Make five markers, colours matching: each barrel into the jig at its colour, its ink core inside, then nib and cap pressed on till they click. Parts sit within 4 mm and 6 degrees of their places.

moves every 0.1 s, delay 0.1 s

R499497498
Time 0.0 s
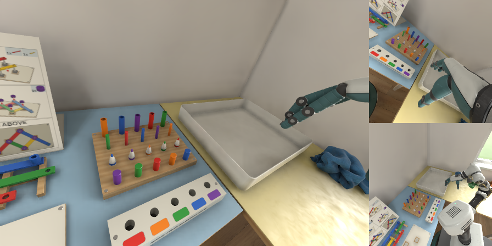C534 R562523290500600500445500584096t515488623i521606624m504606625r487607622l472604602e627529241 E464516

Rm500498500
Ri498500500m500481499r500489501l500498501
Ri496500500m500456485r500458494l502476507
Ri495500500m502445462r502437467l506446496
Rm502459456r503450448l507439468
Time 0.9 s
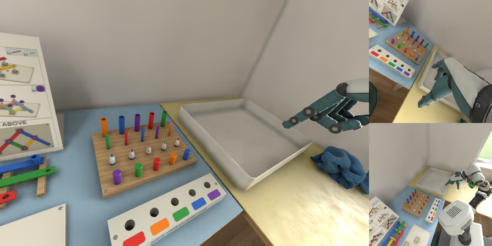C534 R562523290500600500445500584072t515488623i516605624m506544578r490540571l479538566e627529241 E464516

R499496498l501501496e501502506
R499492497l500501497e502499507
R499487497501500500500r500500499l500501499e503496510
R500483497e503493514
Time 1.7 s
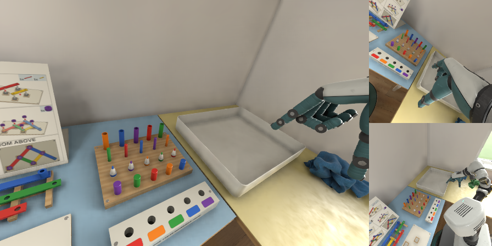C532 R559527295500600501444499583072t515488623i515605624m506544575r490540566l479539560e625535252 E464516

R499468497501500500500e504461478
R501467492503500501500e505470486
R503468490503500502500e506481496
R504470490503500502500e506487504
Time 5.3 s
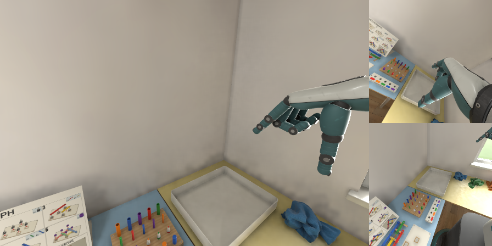C517 R548527309485597521444474579072t515488623i515606624m506544575r490540566l479539560e609555291 E464516

B508534496
B511544495
B511547495
Re500501501 B510542495
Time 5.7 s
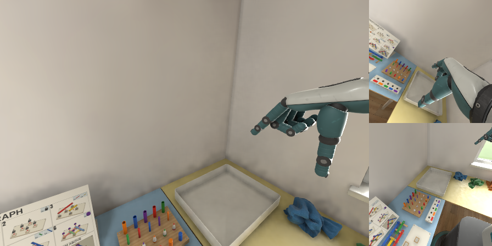C517 R547528309485597521444474578072t515488623i515606624m506544575r490540566l479539560e607555290 E464516

R501493500500500501500e498501503 B507529496
R507496503500500501500e501501498 B503512498
R510501506
hold
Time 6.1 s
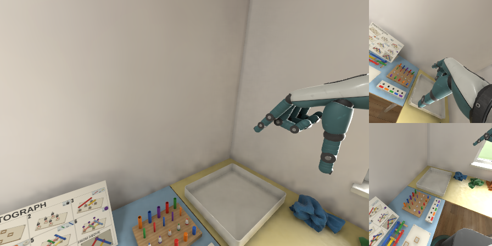C517 R549526310485596522444474578072t515488623i515606624m506544575r490540566l479539560e612555293 E464516

hold
hold
hold
hold
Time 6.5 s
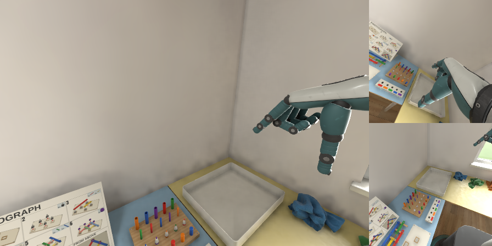C517 R548527309484596521444474578072t515488623i515606624m506544575r490540566l479539560e608555290 E464516

hold
hold
hold
E500502
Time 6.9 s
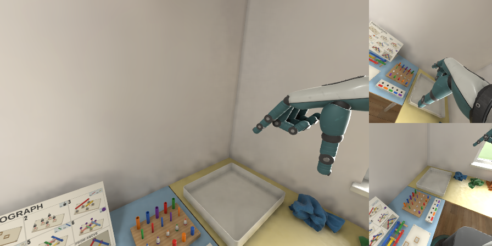C517 R548527309485596522444474578072t515488623i515606624m506544575r490540566l479539560e610555290 E464516

R496497499 E503518
E509548
E515581
E519605
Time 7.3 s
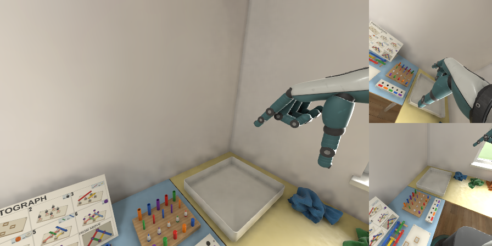C521 R549525309485596522445474579072t515488623i515606624m506544575r490540566l479539560e610553288 E465520

E520612
E518600
E513570
hold
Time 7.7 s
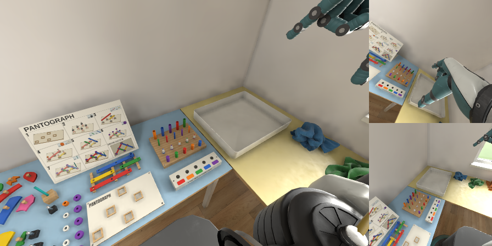C544 R555516309487596523451474583072t515488623i515606624m506544575r490540566l479539560e615544284 E469543

hold
hold
hold
hold
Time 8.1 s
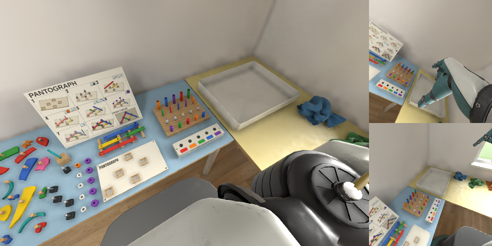C555 R558513310488596523454474585072t515488623i515606624m506544575r490540566l479539560e616541282 E471553

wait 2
R496496500
R496495503
R494493508501498500500
R492491513501497500500e495499514
R490490519501496500500e492499520
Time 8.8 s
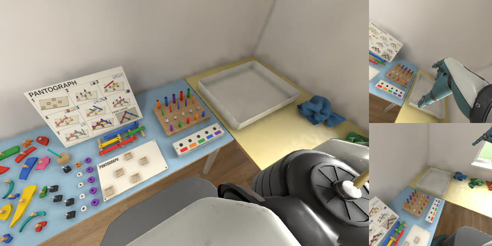C555 R557512311487596524453473584072t515488623i515606624m506544575r490540566l479539560e616540284 E471554

R487490525502495500500e490499523
R485490531503495500500e489500524
R483491536503495501500
R481493541502495501500
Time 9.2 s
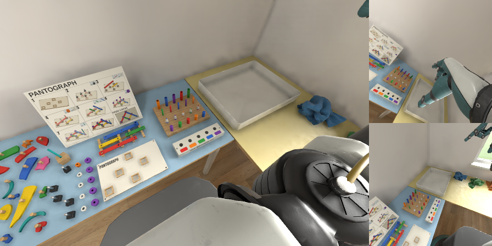C555 R553509322485596525447471580072t515488623i515606624m506544575r490540566l479539560e611540294 E471554

R479496546502495501500
R476501551502494502500
R474508555501495502500
R474515556500497502500
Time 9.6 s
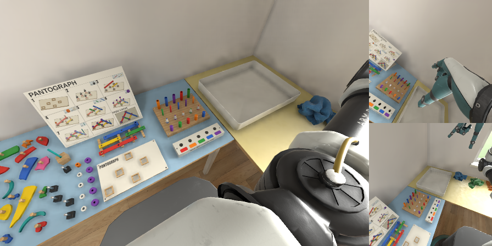C555 R545509341481595526441468574072t515488623i515606624m506544575r490540566l479539560e602544309 E471554

R473524558500497501500
R472533557499498501500
R472542555498499500500
R473550552498501499500
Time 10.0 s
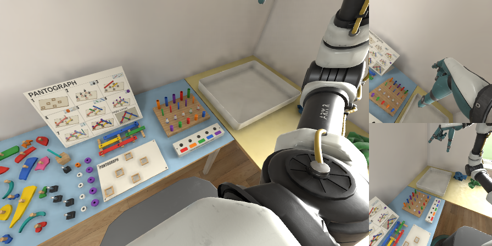C555 R534520366477595523438468572072t515488623i515606624m506544575r490540566l479539560e588556322 E471554

R474558547497501498500
R475565541496501497500
R477569533495502496500
R479572526495502495500
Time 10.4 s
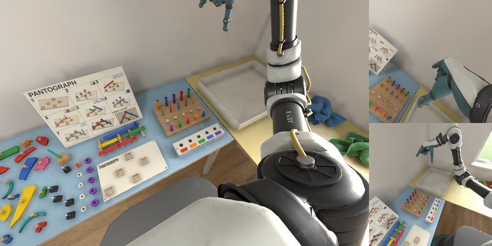C555 R523546387479596517438473574072t515488623i515606624m506544575r490540566l479539560e572574327 E471554

R482574519495502494500
R484571511495502493500
R486565505496501493500
R488560500496501494500
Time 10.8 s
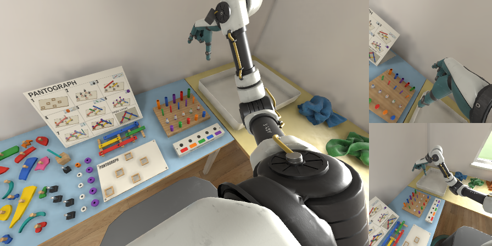C555 R516578396488599509438485577072t515488623i515606624m506544575r490540566l479539560e559591323 E471554

R490553496496501494500
R492545494496500495500
R493535494497500496500
R495526495498500496500
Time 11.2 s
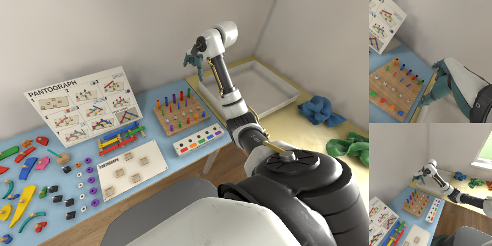C555 R512603395496600503438496578072t515488623i515606624m506544575r490540566l479539560e552603316 E471554

R497516495
R499506497499500499500
hold
hold
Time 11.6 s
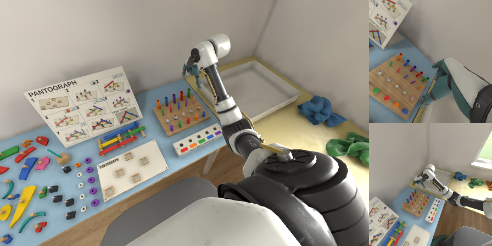C555 R511611394500600500438500578072t515488623i515606624m506544575r490540566l479539560e549607314 E471554

hold
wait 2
R499497498
R499496497
hold
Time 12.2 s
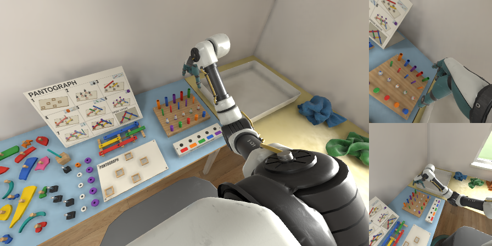C555 R511611394500600500438500578072t515488623i515606624m506544575r490540566l479539560e549607314 E471554

hold
R499499499t500501500i500499500
R497503502t500512501i500489501
R495509506t500512501i500488501
R492519513t500515501i500485501
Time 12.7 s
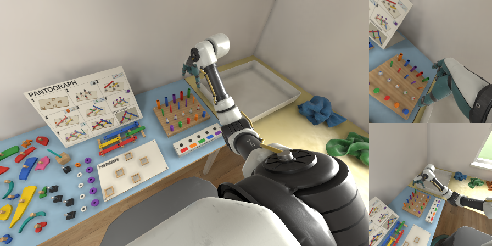C555 R510611394500600500438500578070t515489623i515604624m506544575r490540566l479539560e548607314 E471554

R488527519t500513500i500486500
R486533522t500513500i500487500
R486536524t500513500i500488500
R486537524t500512500i500488500
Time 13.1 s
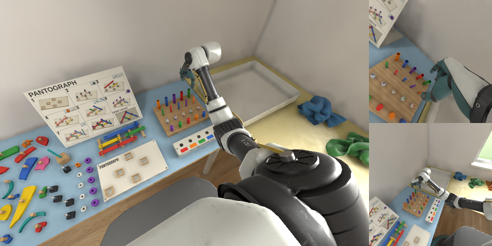C555 R506623402500600499438501578039t515509624i515582625m506544575r490540566l479539560e540607314 E471554

R486535523t500510500i500488500
R488530519t500509500i500496500
R491525515t500502500i500496500
R494518509t500503500i499498500
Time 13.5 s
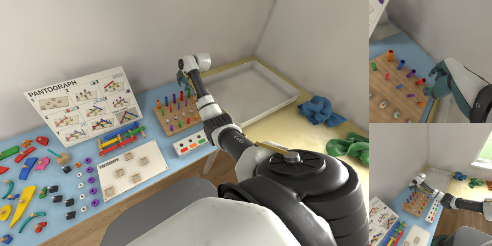C555 R500639412500600499438501578019t515522624i516570625m506544574r490540566l479539560e531603318 E471554

R497511504t500504499i500495499
R499504501t501519495i502481495m500500497r500500498l500500498
R500501499501499499500t501506499i501494499m500500499r500500499l500500499
Rt501515496i502486496m500500498r500500498l500500498
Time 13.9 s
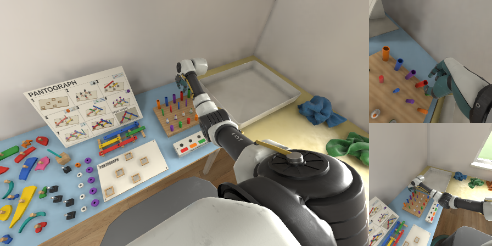C555 R499645415500600499438500578008t515530623i516562624m506544574r490540566l479539559e529601319 E471554

Rt499491503i498511503m500500502r500500501l500500501
hold
hold
hold
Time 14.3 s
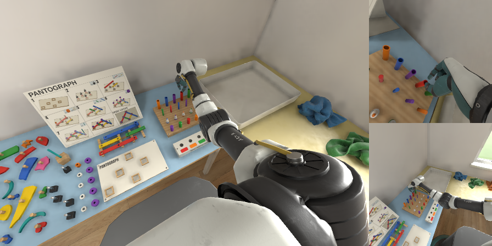C555 R499646415501600500437500578007t515531624i516563625m506544574r490540566l479539559e528601319 E471554

R500498499t500498500
R500499499
R500502499
R500506499
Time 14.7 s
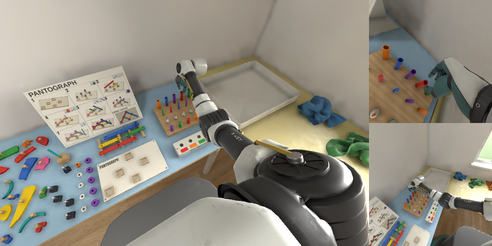C555 R499646415501600500437500578014t515526625i515567626m506544575r490540566l479539559e528601319 E471554

R499510499
R499511499t500506500i500494500
R500509498
R500505498t500506500i500494500
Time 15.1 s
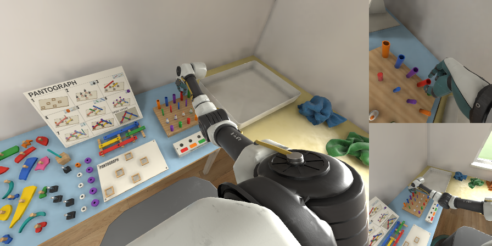C555 R499651415501600500437501578010t515529625i515564626m506544575r490540566l479539559e528600319 E471554

R500502498t500505500i501494500
Rt500502499i500497499
Rt501506498i501493498m500500498r500500498l500500499
Rm500500497r500500497l501500497
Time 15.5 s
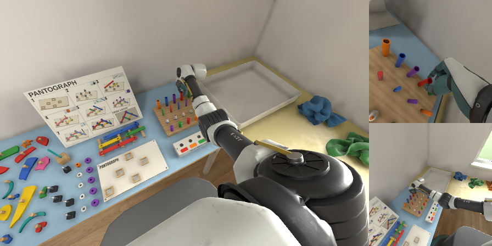C555 R499652415501600500437500578006t515531625i515560626m506544574r490540566l479539559e528600319 E471554

Rt501508498m500500497
R499497498t501507498m500500497r500500497l501500497
R499490498
R499481498500498500500i501493498m500500497r500500497l500501498
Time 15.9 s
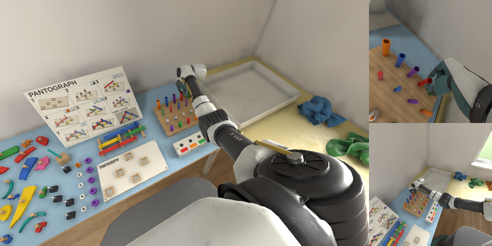C555 R499652415501600500437501578005t515532624i515560626m506544571r490540562l479539556e528601319 E471554

R500469494500492500500
R500461487500487500500m500500497r500501498l500501499
R501462475500485500500
R500468462500483501500
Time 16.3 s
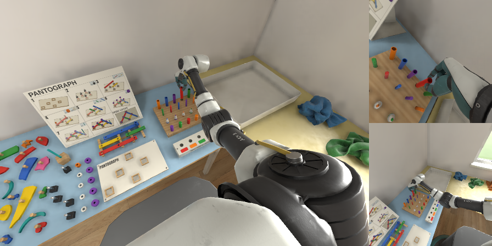C555 R499639412501600500428500569005t515532624i515560626m506544568r491541560l479540554e531601319 E471554

R500476452500482500500
R500483447499481500500
R500489444499481500500
R499494442499480500500
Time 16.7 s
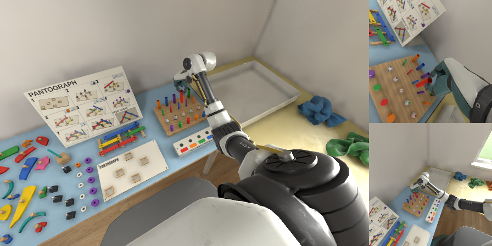C555 R499630391500600501412500547005t515532624i515560626m506544567r491541560l479540554e540609312 E471554

R499498443499480500500
R499500442499481500500
R500502442499481500500
R500505442499480500500
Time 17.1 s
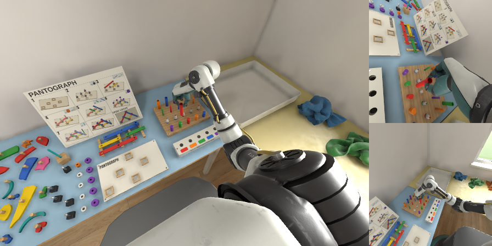C555 R499630367501600501402500520005t515532624i515560626m506544567r491541560l479540554e551616302 E471554

R500508443499480500500
R499511444498481501500
R498514449498482500500
R499515456499484500500
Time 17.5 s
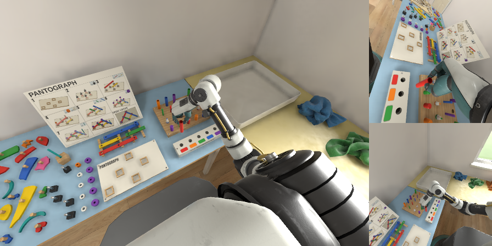C555 R499634344500600501400500492005t515532624i515560626m506544567r491541560l479540554e560620290 E471554

R499515470499488500500
R499514484499493500500
R499509494
R499504498
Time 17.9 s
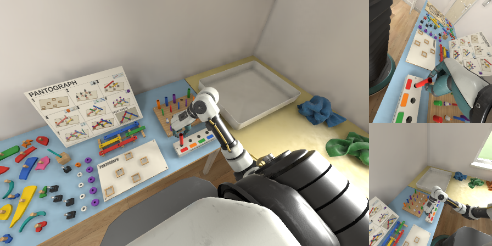C555 R499641333500600500403500477005t515532624i515560626m506544567r491541560l479540554e560624281 E471554

hold
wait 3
R499499500
R498500500
hold
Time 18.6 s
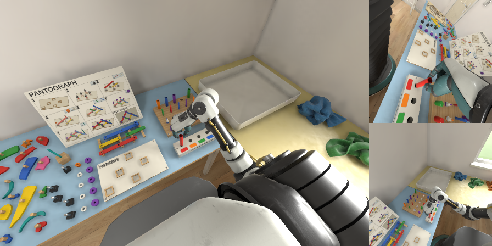C555 R499642333500600500403500477005t515532624i515560626m506544567r491541560l479540554e560625280 E471554

R499499500
hold
hold
hold
R499501499
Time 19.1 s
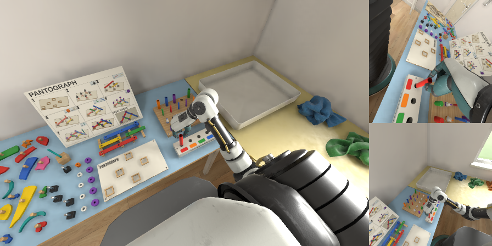C555 R499642333500600500403500477005t515532624i515560626m506544567r491541560l479540554e559625280 E471554

R499503499
R499505499
R499505499t500506499m500500499r499501499l500500499
R499504499
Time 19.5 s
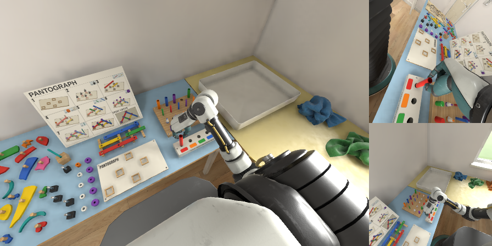C555 R499643333500600500403500477005t515532624i515560626m506544567r491541560l479540554e559625279 E471554

R499504499
R500504499
hold
hold
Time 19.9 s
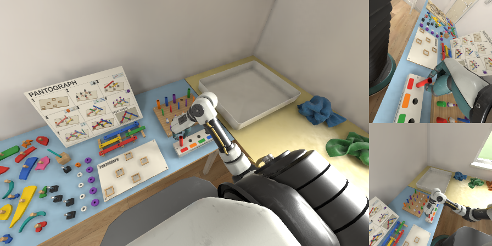C555 R499646333500600500403500477005t515532625i516560626m506544566r490542559l478540553e558626278 E471554

hold
R499505500499500500500
R500512500498500499500
R500512500
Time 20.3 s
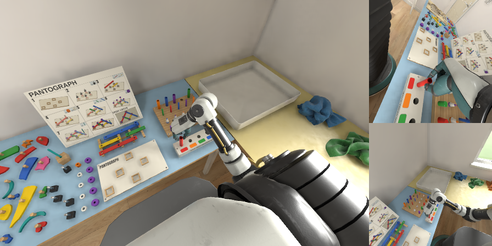C555 R499648333500600499403500477005t515532625i516560626m506544566r490542559l478540553e558626278 E471554

R500508500t500505499i501495499
R500504500t500502500i500498500
R499502499t500499500i500501500
Rt500497500i499503500
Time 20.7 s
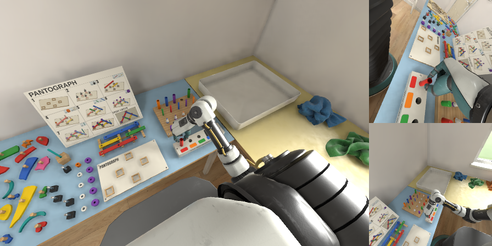C555 R499651333501600498403500477006t515531625i515561626m506544566r490542559l478540553e557626277 E471554

R499498499t500501500i500499500
R500491499500501500500t500499500i500501500
R499483500500503500500t500496499i499506499m500500502r500500502l500500502
R497472504500508500500m500499505r500499505l501498503
